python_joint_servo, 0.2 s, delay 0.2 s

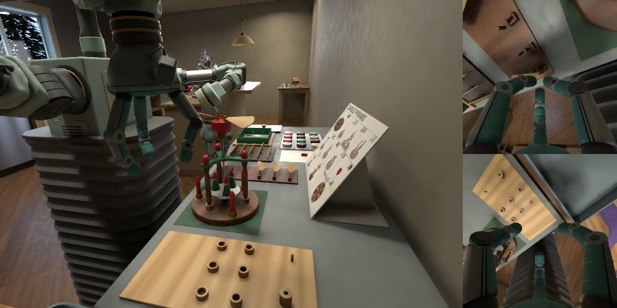R joints 122 64 -103 109 -117 126 -18, 420 -365 286, 1 -2 -100, -95 -32 -1, 67, tips 0 -42 147, 36 21 146, -37 21 147. L joints 95 33 -107 135 -129 106 -22, 334 163 86, 0 18 -98, -2 -98 -18, 14, tips 0 15 146, 13 -7 146, -13 -7 146. Torso joints 385. Base. Camera 614 -660 401, -24 91 -33, 97 24 -4
right.servo_j([2.137, 1.118, -1.798, 1.906, -2.047, 2.196, -0.310])
right.gripper.move(0.067)
right.move_thumb(0.000, -0.042, 0.147)
right.move_index(0.036, 0.021, 0.146)
right.move_middle(-0.037, 0.021, 0.147)
left.servo_j([1.649, 0.572, -1.865, 2.365, -2.251, 1.851, -0.388])
left.gripper.move(0.014)
left.move_thumb(0.000, 0.015, 0.146)
left.move_index(0.013, -0.007, 0.146)
left.move_middle(-0.013, -0.007, 0.146)
torso.move(0.385)
base.move(0.000, 0.000, 0.000)

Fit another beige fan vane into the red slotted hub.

right.servo_j([2.137, 1.118, -1.798, 1.907, -2.047, 2.197, -0.310])
right.gripper.move(0.069)
right.move_index(0.037, 0.022, 0.146)
left.servo_j([1.623, 0.569, -1.887, 2.359, -2.287, 1.836, -0.377])
left.gripper.move(0.013)
